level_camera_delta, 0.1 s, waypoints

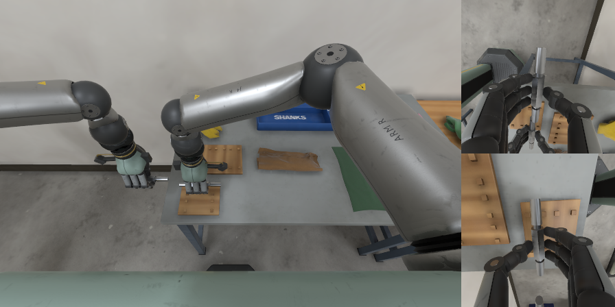R -104 599 302, 0 100 0, 2 0 -100, 16, tips 0 -16 144, 23 17 146, 0 17 146, -23 17 146. L -275 568 307, 1 100 0, 0 0 100, 16, tips 0 16 144, 23 -17 146, 0 -17 146, -23 -17 146. Base. Head 0 54. Camera 667, 0 81 58, 100 0 0

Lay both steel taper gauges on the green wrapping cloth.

R604481546500502500485t500518492i500488496m500490497r500489496 L584504575500500500485t500484493i500509497m500510497r500511496 B500499500 E499500
